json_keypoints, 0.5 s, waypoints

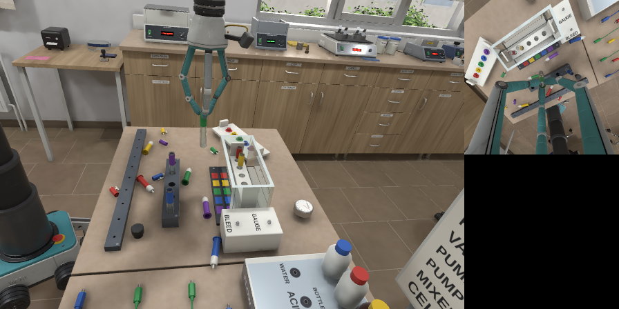R 465 -474 254, 0 0 -100, -100 -4 0, 10, tips 0 -10 198, 11 6 199, -10 6 199. Base. Camera 151 -961 526, 54 63 -55, 80 -59 10
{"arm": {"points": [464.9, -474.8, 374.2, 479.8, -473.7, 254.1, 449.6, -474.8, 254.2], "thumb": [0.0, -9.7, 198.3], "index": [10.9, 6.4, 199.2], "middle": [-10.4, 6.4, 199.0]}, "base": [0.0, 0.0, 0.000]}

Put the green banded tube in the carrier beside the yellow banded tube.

{"arm": {"points": [561.3, -529.2, 324.9, 571.3, -528.9, 204.9, 551.3, -529.7, 204.9], "thumb": [0.0, -1.7, 195.5], "index": [-3.8, -0.9, 193.9], "middle": [3.5, -0.5, 193.5]}, "base": [0.1, 0.0, 0.000]}
